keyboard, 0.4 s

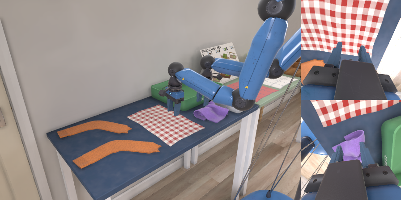R 266 542 1161, -5 100 7, -52 -9 85, 45. L 96 542 1058, -4 100 7, 52 8 -85, 45. Base. Camera 1477, -2 41 91, 100 4 0

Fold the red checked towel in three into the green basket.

B 47 23 6.0
